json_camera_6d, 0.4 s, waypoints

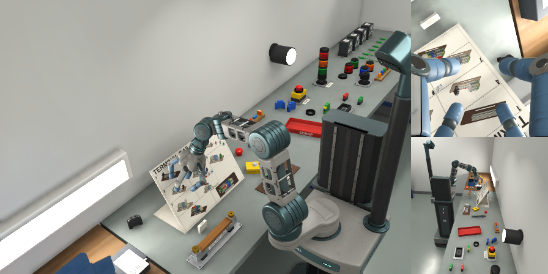R -88 173 1507, -34 78 53, -86 -48 16, 76, tips 0 -47 157, 48 0 157, 0 48 157, -47 0 157. Base. Camera 2015, -9 -82 -56
{"arm": {"position": [-0.088, 0.173, 1.507], "rotation": [-0.377, 0.400, -0.836, -0.860, -0.485, 0.156], "gripper": 0.076, "thumb": [0.000, -0.047, 0.157], "index": [0.048, 0.000, 0.157], "middle": [0.000, 0.048, 0.157], "ring": [-0.047, 0.000, 0.157]}, "base": [0.000, 0.000, 0.000]}

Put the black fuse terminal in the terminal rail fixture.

{"arm": {"position": [-0.222, 0.131, 1.442], "rotation": [-0.335, 0.466, -0.819, -0.873, -0.480, 0.084], "gripper": 0.076, "thumb": [0.000, -0.048, 0.157], "index": [0.048, 0.000, 0.157], "middle": [0.000, 0.049, 0.157], "ring": [-0.047, 0.000, 0.157]}, "base": [0.000, 0.000, 0.001]}
